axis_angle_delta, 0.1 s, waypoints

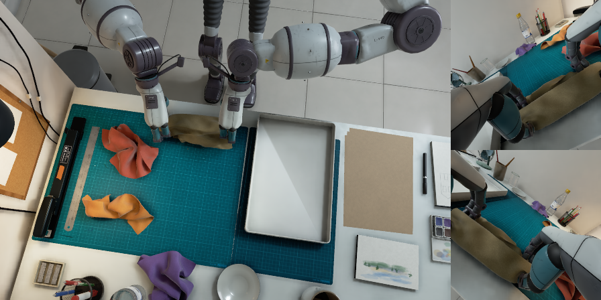R 561 -161 29, 0 2 -100, 99 17 0, 36, tips 21 30 154, 29 85 155, 6 88 154. L 539 42 30, -1 -1 -100, -100 -4 1, 32, tips 22 -32 153, 29 -85 154, 6 -84 154. Base. Camera 924 78 1038, -29 -3 -96, -14 99 1

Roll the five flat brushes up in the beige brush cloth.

right rotation: 0.18 -0.98 0.04 0.9; gripper: 3.3; thumb: 0.0 0.1 0.0; index: 0.0 0.0 -0.1; middle: 0.0 -0.3 0.1
left rotation: 0.15 -0.99 0.00 0.5; gripper: 3.3; thumb: -0.1 0.0 0.0; index: 0.0 0.0 0.0; middle: 0.0 -0.1 0.0
base: 0.0 0.0 0.0
